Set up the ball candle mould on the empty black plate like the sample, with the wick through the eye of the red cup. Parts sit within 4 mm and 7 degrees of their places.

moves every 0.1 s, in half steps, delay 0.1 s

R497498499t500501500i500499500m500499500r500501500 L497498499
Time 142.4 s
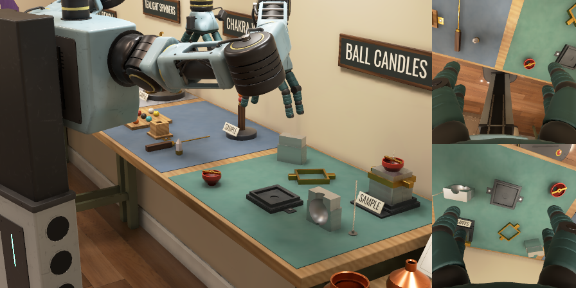C520 R528597598500600500427500568111t519434631i519566631m481566631r481434631e514558525 L487586667500600500573500432112t519566631i519434631m481434631r481566631e419542701

R505504492500494500500t500512500i500488500m500488500r500512500 L489498505
R517512482500484500500 L479498511
R540528466500468500500t500511500i500489500m500489500r500511500 L461500525
R565542445501450497500t500510499i500490499m500490499r500510499 L442500536
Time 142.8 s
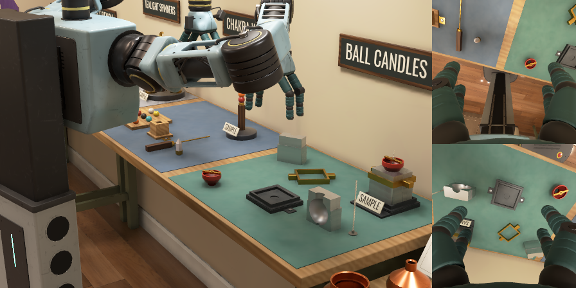C520 R530599597499600500423500564094t519445631i519556632m481556632r481444632e513556524 L485586668500600500573500432112t519566631i519434631m481434631r481566631e418542702

R586554427501434497500t500511500i500490500m500490500r500510500 L429500545
R602558414501424497500t500511500i500489500m500489500r500511500 L423498551
R609558410501418497500t500512500i500489500m500489500r500511500 L422498552
R612558408498416497500t500512500i500489500m500489500r500511500 L422500552
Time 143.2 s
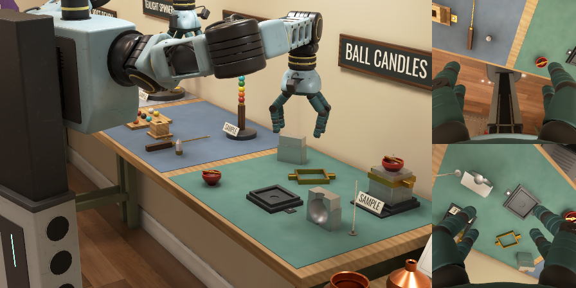C520 R548609583499600501403498524068t519459631i519543631m481543631r481457631e505550519 L472586677501600500573500432112t519566631i519434631m481434631r481566631e404543711

R607554411500420496500t500512500i500489500m500489500r500511500 L422500552
R597552418498426497500t500512500i500489500m500489500r500511500 L423500551
R574542434498442497500t500512500i500488500m500488500r500512500 L431498544
R549532455498460497500t500512500i500488500m500488500r500512500 L444498535
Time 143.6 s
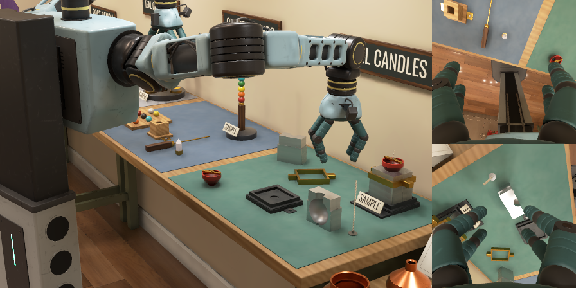C520 R565619569499600501402499480041t519474631i519531632m481531632r481469632e507552520 L460586685501600500573500432112t519566631i519434631m481434631r481566631e391546716

R526520477498478497500t500506500i500487500m500487500r500513500 L462500522
Rt500506500i500494500m500494500r500506500
Ri500494500m500494500r500506500 L492500503
Rt500504499i500495498m500495498r500505498
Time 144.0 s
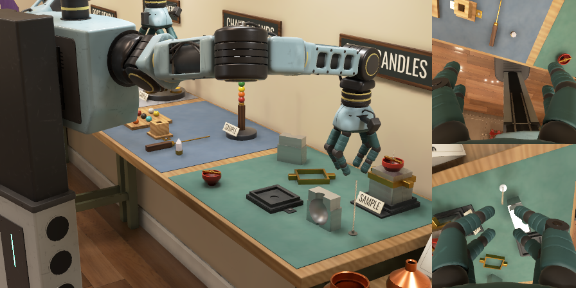C520 R569621566500600500405500470022t519482631i519521632m481521632r481479632e508553520 L455586688500600500573500432112t519566631i519434631m481434631r481566631e386547717

Rt500509497i500486496m500486496r500514496
R497498499t500501500i500498500m500498500r500502500
Rt500498501
hold
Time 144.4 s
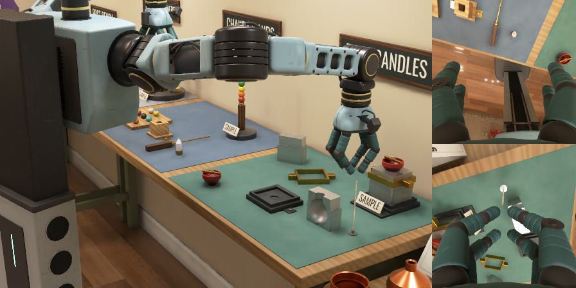C520 R569621566500600500404500470012t519486631i519514630m481514630r481486630e508553520 L455586688500600500573500432112t519566631i519434631m481434631r481566631e386547717

R496496500 L494498502
hold
hold
hold
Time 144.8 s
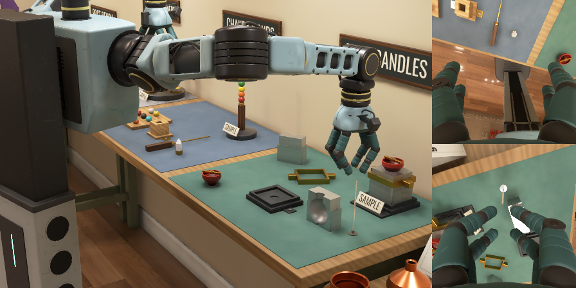C520 R569621566500600500404500471017t519483631i519517631m481517631r481483631e508553520 L455586688500600500573500432112t519566631i519434631m481434631r481566631e386547717

hold
R498504501 L497500499
R500512500
R500522500
R500528500
R500530500
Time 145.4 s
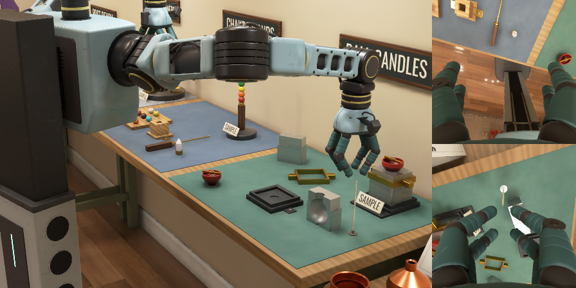C520 R569624566500600500404500471017t519483631i519517631m481517631r481483631e509553521 L455586688500600500573500432112t519566631i519434631m481434631r481566631e386547717

R500526500
R497520499
R497514499
hold
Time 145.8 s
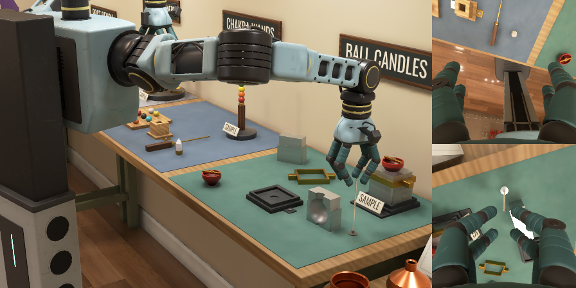C520 R569628566500600500404500471017t519483631i519517631m481517631r481483631e509554521 L455586688500600500573500432112t519566631i519434631m481434631r481566631e386547717

hold
hold
Rt500506500i500495500m500495500r500505500
hold
Rt500506500i500495500m500495500r500506500
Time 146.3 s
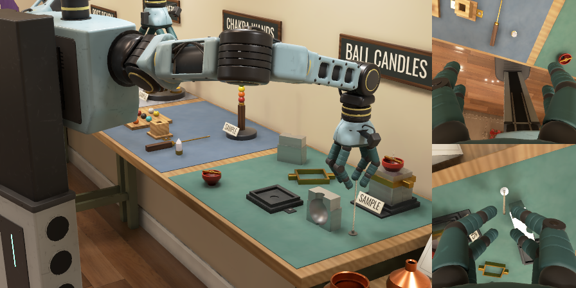C520 R569629566500600500404500471013t519486631i519515631m481515631r481485631e510554521 L455586688500600500573500432112t519566631i519434631m481434631r481566631e386547717

Rt500506500i500494500m500494500r500506500
Rt500506500i500495500m500495500r500505500
Rt500506500i500495500m500495500r500506500
Rt500501500i500499500m500494500r500505500
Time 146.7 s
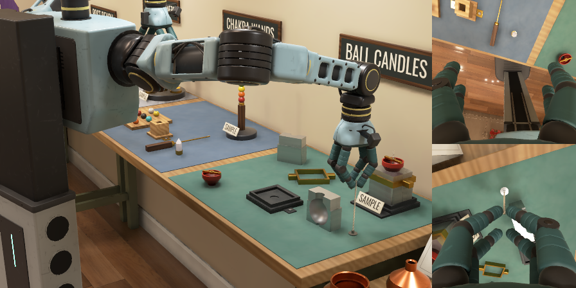C520 R569629566500600500404500471001t519492632i519510631m481510631r481491631e510554521 L455586688500600500573500432112t519566631i519434631m481434631r481566631e386547717

Rt500503498i500494497m500496498r500504498
Ri500493497m500496498
Rt500506498i500492497m500495497r500506497
hold
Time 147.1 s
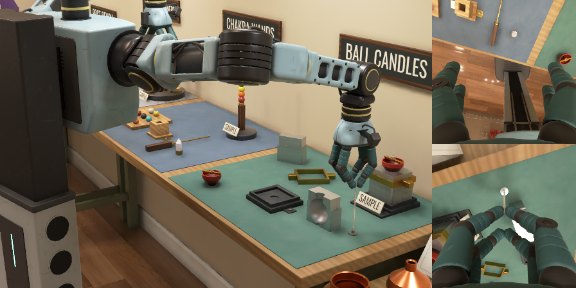C520 R569629566500600500404500471000t519493631i519509631m481507631r481493631e510554521 L455586688500600500573500432112t519566631i519434631m481434631r481566631e386547717

Rm500495498
R497498502r500505498
R498490508500496500500
R499480522500490500500
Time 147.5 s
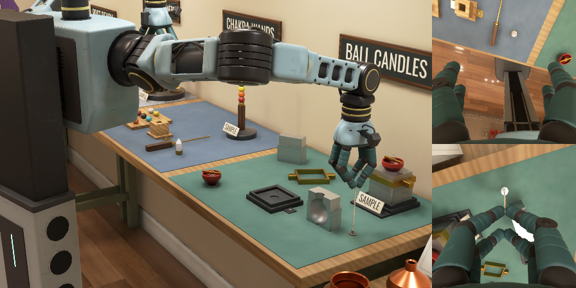C520 R569629566500600500404500471000t519494632i519509632m481506631r481494631e510554521 L455586688500600500573500432112t519566631i519434631m481434631r481566631e386547717

R501464551500476500500
R500454583500464500500
R495454612500454500500
R485462630502448499500
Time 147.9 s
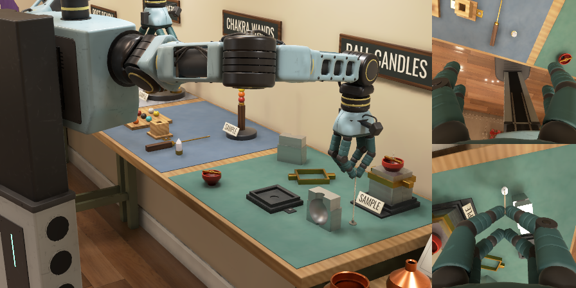C520 R570624573500600500409500460000t519495631i519509632m481506631r481494631e512558523 L455586688500600500573500432112t519566631i519434631m481434631r481566631e386547717

R464476634503448501500
R441488627500452500500
R412496608500458500500
R388498585500464500500
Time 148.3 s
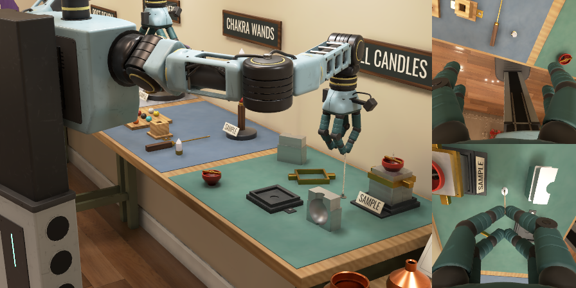C520 R563620598500600500427500432000t519495631i519509632m481506631r481494631e522571535 L455586688500600500573500432112t519566631i519434631m481434631r481566631e386547717

R370498556503474501500
R361500531
R366504509501494502500
R380506497
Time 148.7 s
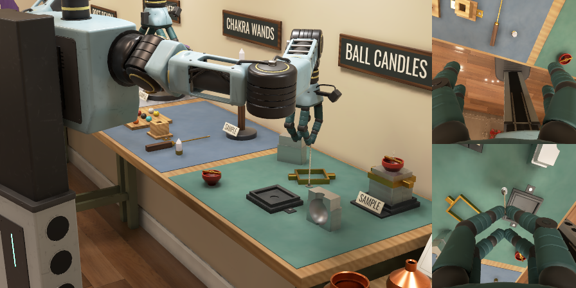C520 R542619608501600500438501422000t519495631i519509632m481506631r481494631e521570533 L455586688500600500573500432112t519566631i519434631m481434631r481566631e386547717

R413508493
R444506493
R471504495
hold
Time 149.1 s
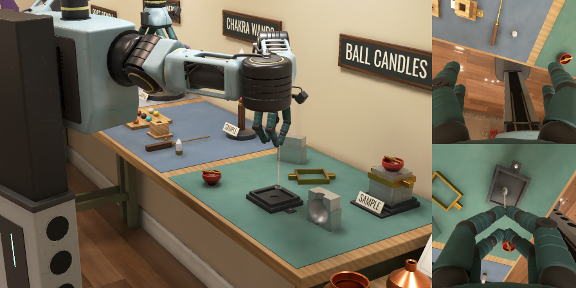C520 R528621607501600500438501422000t519495631i519509632m481506631r481494631e520567531 L455586688500600500573500432112t519566631i519434631m481434631r481566631e386547717

hold
hold
hold
R497504499
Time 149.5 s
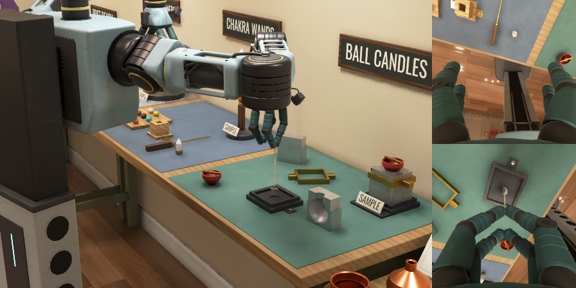C520 R527621607500600500438500422000t519495631i519509632m481506631r481494631e520567530 L455586688500600500573500432112t519566631i519434631m481434631r481566631e386547717

R498510501
R498516501
R498520501
R497520499
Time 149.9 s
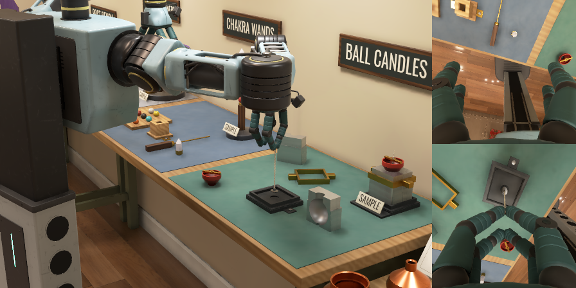C520 R527623607500600500438500422000t519495631i519509632m481506631r481494631e520567531 L455586688500600500573500432112t519566631i519434631m481434631r481566631e386547717

R497518499
R497514499
R497510499
R497506499
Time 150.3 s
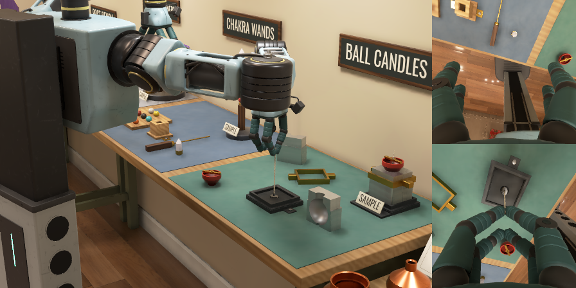C520 R527626607500600500438500422000t519495631i519509632m481506631r481494631e520568531 L455586688500600500573500432112t519566631i519434631m481434631r481566631e386547717

R497504499
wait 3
Rt500503499i500494498m500496499r500504499
Rt500501500i500498500m500499500r500501500
Rt500499500i500501500m500501500r500499500
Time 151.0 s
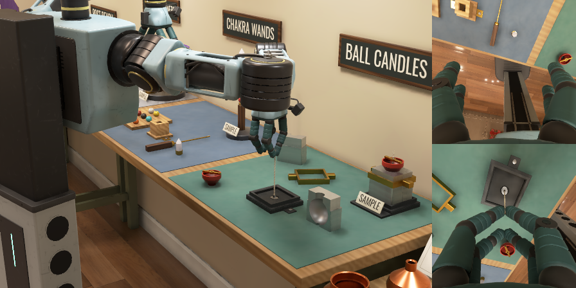C520 R527627607500600500438500422000t519493632i519510632m481508631r481493631e520568531 L455586688500600500573500432112t519566631i519434631m481434631r481566631e386547717

Rt500497500i500503500m500503500r500497500
Rt500495499i500505499m500505499r500495499
Rt500488499i500511499m500508500r500491500
Rt500491500i500506500m500507500
Ri500503500
Rt500499500m500503500
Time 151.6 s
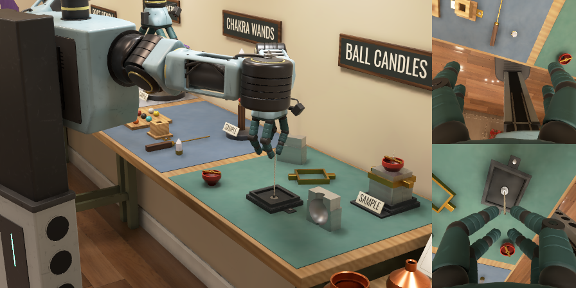C520 R527627607500600500438500422017t519484631i519517631m481514631r481486631e520568531 L455586688500600500573500432112t519566631i519434631m481434631r481566631e386547717

hold
hold
hold
R493496516500488500500t500489500i500511500m500512500r500488500
R490492537500472500500t500477500i500523500m500524500r500476500
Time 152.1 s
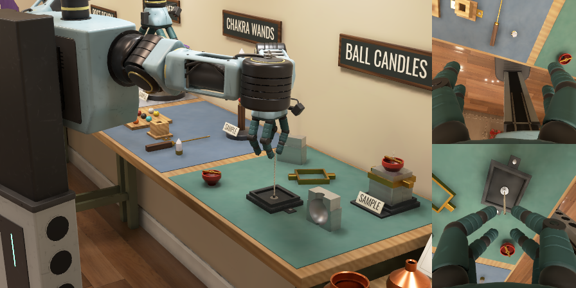C520 R527627607500600500438500422018t519483631i519517631m481517631r481483631e520568531 L455586688500600500573500432112t519566631i519434631m481434631r481566631e386547717

R485488573500446500500t500467500i500534500m500534500r500466500e540568574
R483486605500424500500
R490490631500406500500t500485499i500517499r500483499
R501494644501396497500
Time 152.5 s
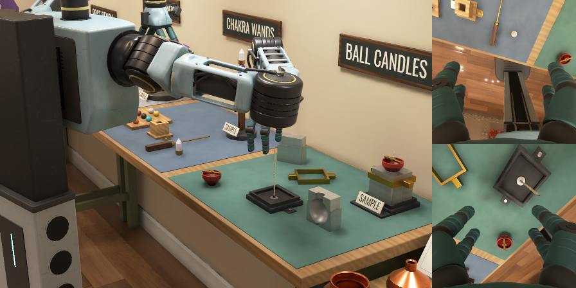C520 R525625620499600500467500406080t519451632i519548632m481548632r481452632e525578541 L455586688500600500573500432112t519566631i519434631m481434631r481566631e386547717

R517496647502392499500e524540655
R532498645502390499500e516506646 Le497494499
R551506638502390499500
R567518628502392496500
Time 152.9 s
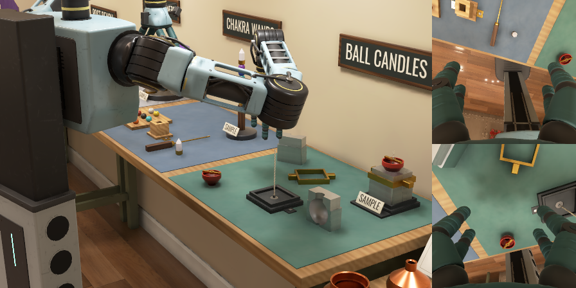C520 R530625649498600499538499408087t519448631i519552631m481552631r481448631e531586574 L455586688500600500573500432112t519566631i519434631m481434631r481566631e386546717

R576532613502400496500
R577538596505410497500
R563536567503434498500
R543528539505456497500
